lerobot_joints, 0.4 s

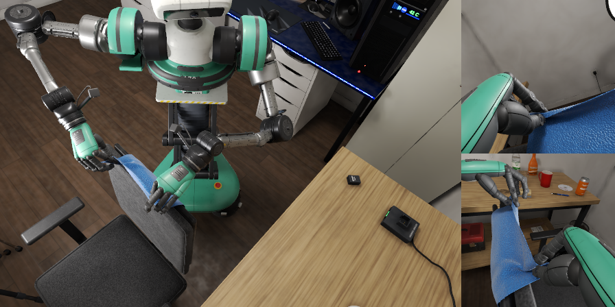R joints 73 101 -72 135 -83 33 -151, 401 -223 1012, 0 50 -87, 98 17 10, 0, tips 10 46 124, 20 51 126, 3 59 126, -12 60 121, -28 64 109. L joints 48 22 -46 109 33 -52 30, 536 -85 1019, 27 -47 -84, -73 46 -50, 8, tips 12 -43 124, 21 -50 125, 4 -81 125, -12 -59 121, -27 -70 109. Torso joints 262. Camera 891 49 1758, -57 9 -82, 4 100 9
{"right_j1.pos": 73.1, "right_j2.pos": 101.2, "right_j3.pos": -72.3, "right_j4.pos": 135.4, "right_j5.pos": -82.6, "right_j6.pos": 33.2, "right_j7.pos": -150.8, "right_grip.pos": 0, "right_thumb_x.pos": 10.3, "right_thumb_y.pos": 45.6, "right_thumb_z.pos": 123.7, "right_index_x.pos": 19.7, "right_index_y.pos": 51.5, "right_index_z.pos": 125.9, "right_middle_x.pos": 3.2, "right_middle_y.pos": 58.7, "right_middle_z.pos": 126.4, "right_ring_x.pos": -12.2, "right_ring_y.pos": 60.2, "right_ring_z.pos": 120.9, "right_little_x.pos": -27.5, "right_little_y.pos": 64.1, "right_little_z.pos": 109.3, "left_j1.pos": 48.2, "left_j2.pos": 21.8, "left_j3.pos": -46.1, "left_j4.pos": 108.9, "left_j5.pos": 33.4, "left_j6.pos": -51.8, "left_j7.pos": 29.5, "left_grip.pos": 8, "left_thumb_x.pos": 11.7, "left_thumb_y.pos": -42.7, "left_thumb_z.pos": 124.2, "left_index_x.pos": 20.7, "left_index_y.pos": -49.6, "left_index_z.pos": 125.4, "left_middle_x.pos": 4.2, "left_middle_y.pos": -81.5, "left_middle_z.pos": 125.0, "left_ring_x.pos": -12.0, "left_ring_y.pos": -58.7, "left_ring_z.pos": 121.1, "left_little_x.pos": -27.3, "left_little_y.pos": -70.1, "left_little_z.pos": 109.1, "t1.pos": 261.9}

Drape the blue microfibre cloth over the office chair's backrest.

{"right_j1.pos": 73.6, "right_j2.pos": 103.0, "right_j3.pos": -79.3, "right_j4.pos": 135.6, "right_j5.pos": -110.3, "right_j6.pos": 21.1, "right_j7.pos": -132.0, "right_grip.pos": 0, "right_thumb_x.pos": 17.3, "right_thumb_y.pos": 64.4, "right_thumb_z.pos": 116.3, "right_index_x.pos": 19.4, "right_index_y.pos": 36.4, "right_index_z.pos": 120.0, "right_middle_x.pos": 4.5, "right_middle_y.pos": 52.7, "right_middle_z.pos": 124.2, "right_ring_x.pos": -12.3, "right_ring_y.pos": 60.2, "right_ring_z.pos": 120.9, "right_little_x.pos": -27.5, "right_little_y.pos": 64.8, "right_little_z.pos": 109.3, "left_j1.pos": 52.9, "left_j2.pos": 15.3, "left_j3.pos": -48.5, "left_j4.pos": 96.5, "left_j5.pos": 34.8, "left_j6.pos": -48.1, "left_j7.pos": 25.5, "left_grip.pos": 0, "left_thumb_x.pos": 17.0, "left_thumb_y.pos": -63.5, "left_thumb_z.pos": 115.3, "left_index_x.pos": 19.5, "left_index_y.pos": -35.9, "left_index_z.pos": 119.8, "left_middle_x.pos": 4.2, "left_middle_y.pos": -81.3, "left_middle_z.pos": 125.0, "left_ring_x.pos": -12.0, "left_ring_y.pos": -58.6, "left_ring_z.pos": 121.2, "left_little_x.pos": -27.7, "left_little_y.pos": -68.8, "left_little_z.pos": 109.1, "t1.pos": 260.8}
